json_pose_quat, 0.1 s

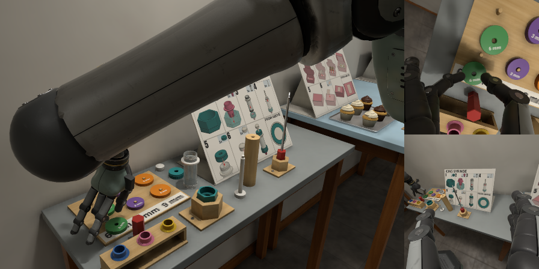R 450 -358 371, 65 70 -30, 71 -70 -10, 126, tips 0 -75 145, 23 74 147, 0 74 147, -23 74 147. L 453 482 55, 14 12 -98, 65 -76 0, 25, tips 0 25 143, 23 -89 140, 0 -18 143, -23 -90 139. Base. Camera -199 514 545, 85 -34 -41, -37 -93 2
{"right": {"position": [0.450, -0.358, 0.371], "rotation": [0.265, -0.754, -0.283, -0.530], "gripper": 0.126, "thumb": [0.000, -0.075, 0.145], "index": [0.023, 0.074, 0.147], "middle": [0.000, 0.074, 0.147], "ring": [-0.023, 0.074, 0.147]}, "left": {"position": [0.453, 0.482, 0.055], "rotation": [0.033, -0.934, -0.344, -0.088], "gripper": 0.025, "thumb": [0.000, 0.025, 0.143], "index": [0.023, -0.089, 0.140], "middle": [0.000, -0.018, 0.143], "ring": [-0.023, -0.090, 0.139]}, "base": [0.000, 0.000, 0.000]}

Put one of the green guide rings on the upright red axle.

{"right": {"position": [0.450, -0.358, 0.370]}, "left": {"position": [0.453, 0.482, 0.058], "gripper": 0.040, "thumb": [0.000, 0.030, 0.144], "index": [0.023, -0.103, 0.129], "middle": [0.000, -0.028, 0.147], "ring": [-0.023, -0.102, 0.129]}}
